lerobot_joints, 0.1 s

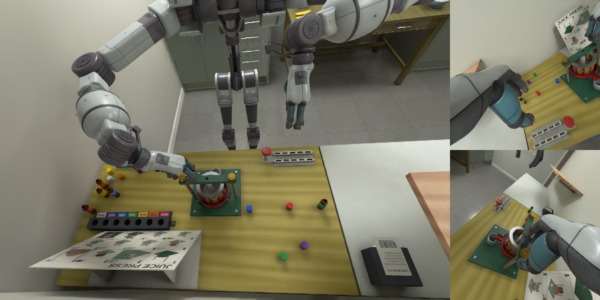R joints 85 48 -81 85 113 -67 -56, 707 -202 235, 0 0 -100, 8 100 0, 34, tips 21 32 153, 34 92 155, 9 81 155. L joints 114 64 -103 133 62 -74 74, 548 206 351, 1 0 -100, -100 1 -1, 59, tips 21 -18 153, 34 -98 155, 9 -98 155. Torso joints 571. Base. Camera 1045 53 899, -55 -12 -82, -2 99 -13
{"right_j1.pos": 85.0, "right_j2.pos": 48.5, "right_j3.pos": -80.8, "right_j4.pos": 84.5, "right_j5.pos": 112.7, "right_j6.pos": -67.2, "right_j7.pos": -56.0, "right_grip.pos": 29, "right_thumb_x.pos": 21.3, "right_thumb_y.pos": 32.0, "right_thumb_z.pos": 153.0, "right_index_x.pos": 33.9, "right_index_y.pos": 92.3, "right_index_z.pos": 154.8, "right_middle_x.pos": 9.2, "right_middle_y.pos": 81.0, "right_middle_z.pos": 154.5, "left_j1.pos": 114.2, "left_j2.pos": 63.8, "left_j3.pos": -102.8, "left_j4.pos": 133.1, "left_j5.pos": 62.1, "left_j6.pos": -74.2, "left_j7.pos": 73.6, "left_grip.pos": 50, "left_thumb_x.pos": 21.1, "left_thumb_y.pos": -18.1, "left_thumb_z.pos": 153.0, "left_index_x.pos": 34.0, "left_index_y.pos": -97.7, "left_index_z.pos": 154.5, "left_middle_x.pos": 8.9, "left_middle_y.pos": -97.9, "left_middle_z.pos": 154.8, "t1.pos": 570.5, "forward.pos": 0.0, "left.pos": 0.0, "turn_left.pos": 0.0}

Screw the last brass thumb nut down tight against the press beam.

{"right_j1.pos": 84.8, "right_j2.pos": 46.9, "right_j3.pos": -80.1, "right_j4.pos": 82.0, "right_j5.pos": 114.5, "right_j6.pos": -71.6, "right_j7.pos": -62.1, "right_grip.pos": 25, "right_thumb_x.pos": 21.3, "right_thumb_y.pos": 35.0, "right_thumb_z.pos": 153.0, "right_index_x.pos": 33.9, "right_index_y.pos": 92.6, "right_index_z.pos": 154.8, "right_middle_x.pos": 9.2, "right_middle_y.pos": 76.0, "right_middle_z.pos": 154.5, "left_j1.pos": 114.2, "left_j2.pos": 63.8, "left_j3.pos": -102.8, "left_j4.pos": 133.4, "left_j5.pos": 62.1, "left_j6.pos": -74.3, "left_j7.pos": 73.7, "left_grip.pos": 50, "left_thumb_x.pos": 21.2, "left_thumb_y.pos": -17.9, "left_thumb_z.pos": 153.0, "left_index_x.pos": 34.0, "left_index_y.pos": -97.8, "left_index_z.pos": 154.5, "left_middle_x.pos": 8.8, "left_middle_y.pos": -97.4, "left_middle_z.pos": 154.7, "t1.pos": 570.7, "forward.pos": 0.1, "left.pos": 0.0, "turn_left.pos": 0.0}
